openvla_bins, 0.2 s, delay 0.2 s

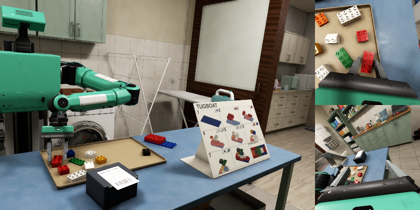R -560 21 694, 87 41 -29, -47 45 -76, 110. L -384 202 879, 3 99 -15, -95 -2 -31, 43. Base. Camera 431, 8 -98 -20

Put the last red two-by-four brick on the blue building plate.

128 128 128 128 128 128 255 128 128 128 129 130 128 6 128 128 128
